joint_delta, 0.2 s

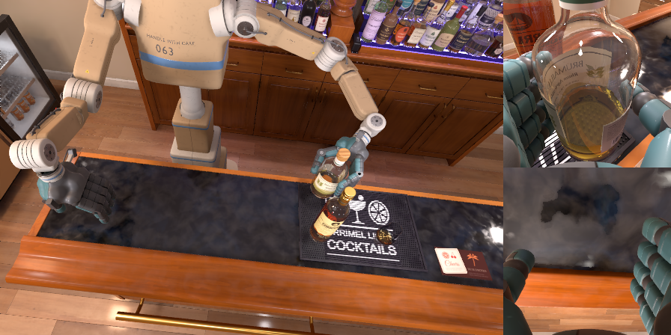R joints 59 13 56 21 -109 -85, 685 -188 100, 4 8 -100, -12 99 7, 126, tips 0 -79 181, 43 73 184, 14 73 184, -14 73 184, -43 73 184. L joints -10 74 66 158 -61 -8, 492 605 144, 77 -57 -29, -60 -80 1, 80, tips 0 56 180, 43 -50 184, 14 -50 184, -14 -50 184, -43 -50 184. Torso joints 732. Camera 1051 314 972, -56 2 -83, -9 99 8

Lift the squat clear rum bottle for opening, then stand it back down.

R538488485516501490480t500511500i500489500m500489500r500489500l500489500 L519485539456465521485t500459491i500521497m500521497r500522497l500522497
